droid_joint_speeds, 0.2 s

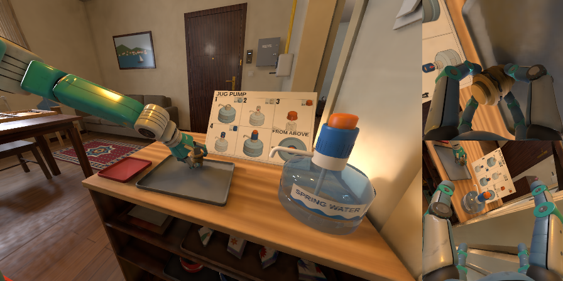R joints 20 107 52 140 -54 60 -60, 252 -195 523, 63 60 -50, 73 -68 10, 126, tips 0 -73 123, 72 0 123, 0 72 123, -72 0 123. L joints 41 76 -68 114 -154 41 -66, 495 361 45, 66 -9 -75, -62 -63 -47, 47, tips 0 31 123, 30 0 123, 0 -30 123, -31 0 123. Torso joints 405. Head 35 22. Camera 153 54 295, 76 54 -37, 58 -82 0

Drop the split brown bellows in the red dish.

[0.00, 0.00, 0.00, 0.00, 0.00, 0.00, 0.00, 0.00, 0.000, 0.000, 0.000, 0.000, 0.000, 0.000, 0.000, 0.000, 0.000, 0.000, 0.000, 0.000, 0.11, 0.14, 0.03, 0.14, 0.20, 0.07, -0.06, 0.74, 0.000, 0.000, 0.000, 0.000, 0.000, 0.000, 0.000, 0.000, 0.000, 0.000, 0.000, 0.000, 0.000, 0.00, 0.00]
